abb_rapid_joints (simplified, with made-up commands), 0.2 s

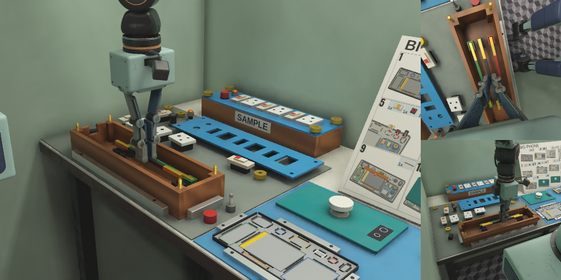R joints -39 37 -40 133 -125 -28 43, 373 18 860, 0 0 -100, -100 0 0, 6. Torso joints 393. Base. Camera -69 -619 1200, 64 67 -38, 73 -68 2
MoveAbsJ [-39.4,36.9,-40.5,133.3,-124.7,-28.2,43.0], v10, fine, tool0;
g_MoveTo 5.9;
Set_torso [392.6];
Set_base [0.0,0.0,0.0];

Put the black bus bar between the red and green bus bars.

MoveAbsJ [-38.5,37.4,-39.5,133.3,-123.6,-27.6,41.9], v30, fine, tool0;
g_MoveTo 0.0;
Set_base [0.0,-0.2,0.0];
